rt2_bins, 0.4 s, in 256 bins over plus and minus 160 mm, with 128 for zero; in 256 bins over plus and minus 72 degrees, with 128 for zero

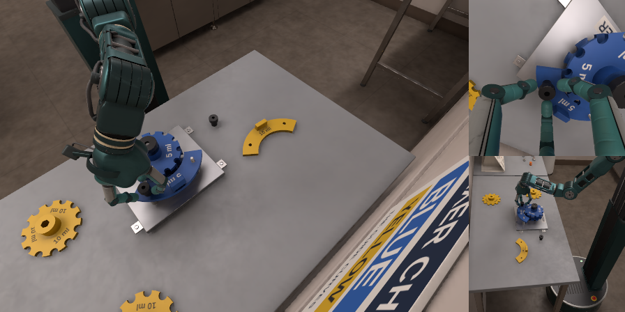R 507 -207 95, -1 0 -100, -17 99 1, 34, tips 0 -25 151, 23 13 151, -21 12 152. Base. Camera 811 -195 575, -42 32 -85, 65 76 -3

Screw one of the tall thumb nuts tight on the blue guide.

0 128 128 128 128 128 193 211 128 132 128 127 128 128 132 126 128 128 128 128
